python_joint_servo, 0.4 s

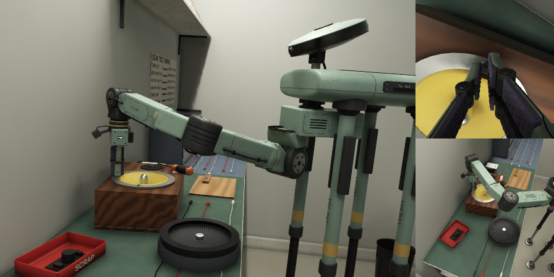R joints -36 104 81 84 77 100 -65, 781 -72 153, 1 1 -100, 26 -97 0, 8. Torso joints 612. Base. Camera 618 1108 462, -11 -98 -15, -99 10 7
arm.servo_j([-0.627, 1.820, 1.410, 1.463, 1.346, 1.753, -1.138])
arm.gripper.move(0.008)
torso.move(0.612)
base.move(0.000, 0.000, 0.000)

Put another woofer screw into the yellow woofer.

arm.servo_j([-0.635, 1.806, 1.399, 1.456, 1.358, 1.762, -0.174])
arm.gripper.move(0.005)
